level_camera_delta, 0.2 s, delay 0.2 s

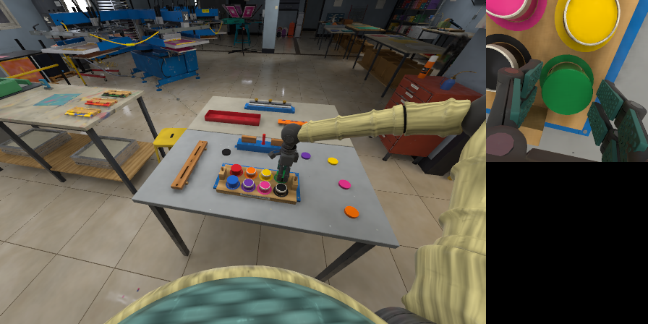R 196 616 570, 0 100 1, 18 -1 98, 66. Base. Head -4 43. Camera 680, 0 69 73, 100 0 0

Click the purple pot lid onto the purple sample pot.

R512455512500500500510 B500500500 E500500
